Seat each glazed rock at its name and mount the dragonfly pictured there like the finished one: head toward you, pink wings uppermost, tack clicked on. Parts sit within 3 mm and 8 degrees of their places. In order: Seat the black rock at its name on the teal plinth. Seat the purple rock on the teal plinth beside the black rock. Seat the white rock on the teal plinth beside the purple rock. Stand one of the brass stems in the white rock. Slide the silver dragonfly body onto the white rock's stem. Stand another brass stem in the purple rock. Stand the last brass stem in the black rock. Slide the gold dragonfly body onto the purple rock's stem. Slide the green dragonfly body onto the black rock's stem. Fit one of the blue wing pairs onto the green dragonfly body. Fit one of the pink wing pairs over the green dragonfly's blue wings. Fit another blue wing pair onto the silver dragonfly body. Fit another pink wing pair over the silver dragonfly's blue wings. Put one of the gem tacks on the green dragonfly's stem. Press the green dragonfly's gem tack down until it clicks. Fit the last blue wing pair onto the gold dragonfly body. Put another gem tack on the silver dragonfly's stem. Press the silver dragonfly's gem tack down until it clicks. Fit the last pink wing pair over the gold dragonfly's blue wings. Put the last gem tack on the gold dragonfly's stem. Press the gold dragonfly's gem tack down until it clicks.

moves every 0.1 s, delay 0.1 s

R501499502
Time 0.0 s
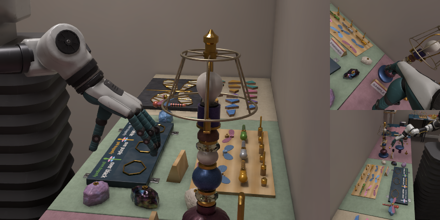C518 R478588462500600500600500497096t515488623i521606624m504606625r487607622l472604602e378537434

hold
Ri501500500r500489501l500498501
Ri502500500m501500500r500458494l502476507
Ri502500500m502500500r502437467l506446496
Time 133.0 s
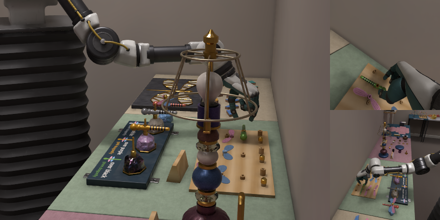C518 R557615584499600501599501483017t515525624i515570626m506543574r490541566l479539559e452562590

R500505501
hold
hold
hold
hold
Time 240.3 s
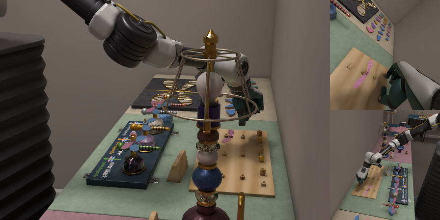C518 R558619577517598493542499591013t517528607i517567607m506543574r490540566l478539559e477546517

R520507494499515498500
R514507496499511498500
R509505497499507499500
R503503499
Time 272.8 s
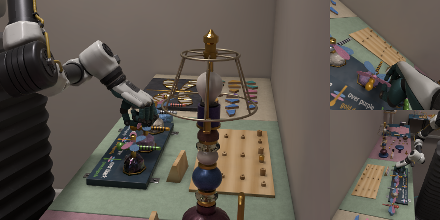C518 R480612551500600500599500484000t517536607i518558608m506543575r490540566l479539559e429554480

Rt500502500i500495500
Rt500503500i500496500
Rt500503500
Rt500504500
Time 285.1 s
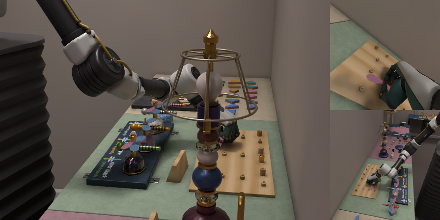C518 R539632573500600500598500480002t518534606i519558607m506544565r491540558l479540552e457565522

R495484499i500495498m500501498r499501499l500501499
R489483497
R479481495500499499500
R468478492r500502499l500501499
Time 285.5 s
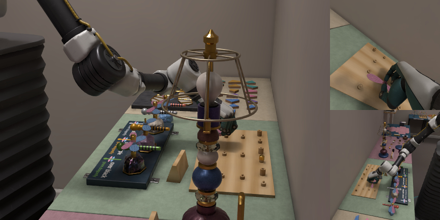C518 R536625572500600500598500480002t518534606i518558608m506545563r490541557l478541551e459563518

R458476490499499499500
R452475489499499499500
R449475488500499499500
R447476488500499499500
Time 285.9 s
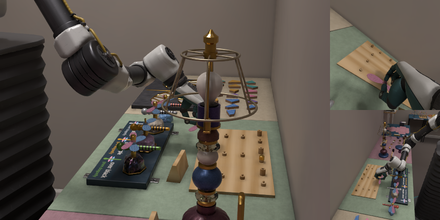C518 R517615567503600500598497482002t518534606i518558608m506545563r490543556l478542551e455557499

R447477488499499499500
R448478489499499498500
R450481489
R455484490500499499500
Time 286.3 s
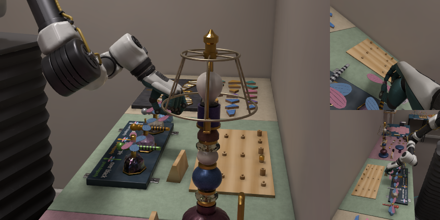C518 R498607563505600500598495483002t518534606i518558608m506545563r490543556l478542551e448556491

R464490493
R474496495
R484500498499500500500
R493500500
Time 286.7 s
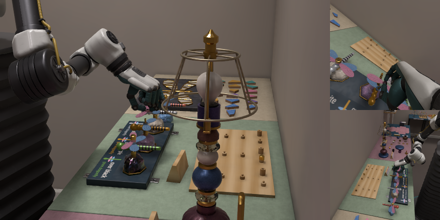C518 R485604559506600500599494484002t518534606i518558608m506545563r490543556l478542551e432559487

Rt499503499i501495497
hold
hold
hold
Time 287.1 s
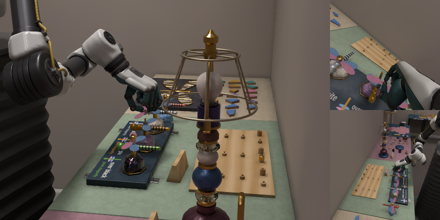C518 R484604559506600499599494484002t517534606i518557608m506545563r490543556l478542551e429561488

hold
R499499502
R499499503
hold
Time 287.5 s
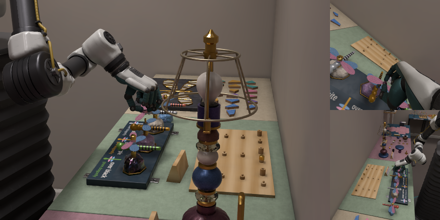C518 R484604559506600499599494484002t517534606i518557608m506545563r490543556l478542551e429561488

hold
hold
hold
hold
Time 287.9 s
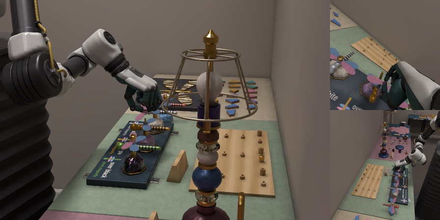C518 R484604560506600499599494484002t517534606i518557607m506545563r490543556l478542551e429561488

hold
R499501502498501501500
R500503502496502502500
R500504502495502503500
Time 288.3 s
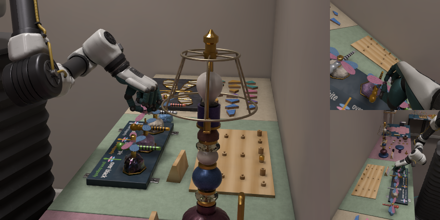C518 R484605559505600497598495483002t517534606i518557607m506545563r490543556l478542551e428563490

R500504503494502503500
R499505502495502503500
R499505502496501502500
R499506501
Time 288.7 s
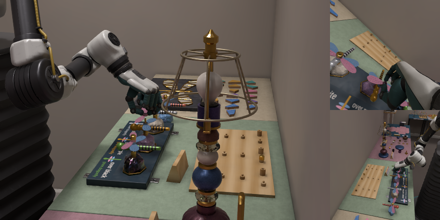C518 R484607560501600491598498481002t517534606i518557607m506545563r490543556l478542551e428566495

R500505501
R500504501
R500504502
hold
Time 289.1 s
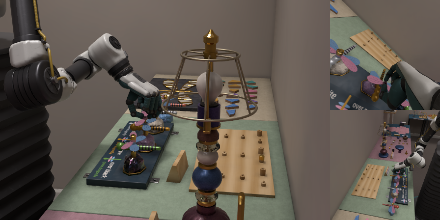C518 R484609559500599490598498481002t517534606i518557607m506545563r490543556l478542551e427567496

R499500502
hold
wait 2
R499502501
R499504501i501497499
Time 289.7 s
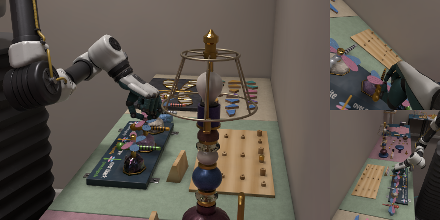C518 R484610560500599490598498481002t517534606i518557607m506545563r490543556l478542551e426567496

Rt500501500i500499500
Rt500499500i500501500
Rt500496500i499503500
Rt500494500i499506500
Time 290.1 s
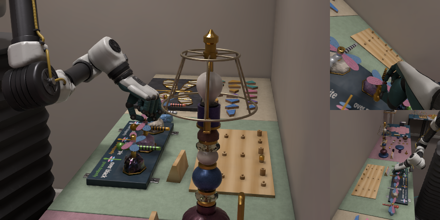C518 R484611560500599490598498481003t517533606i519558608m506545563r490543556l478542551e425567496

Rt500496500i499506500m500499505r500498504l500498504
Ri499505500m500499506r500499504l500499503
Rm500500506r500498507l501498505
Ri500501500m500500506r500500504l501499502
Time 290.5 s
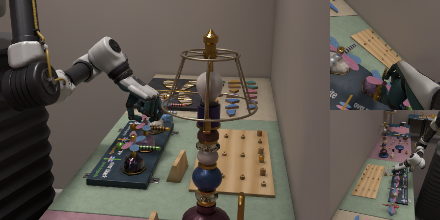C518 R484611560500599490598498481011t517528606i518565608m506544568r490542559l478541554e425567496

Rm500500505r500500503l500500502
Rm500499504r500500502l500500502
Rm500500502r500500502
hold
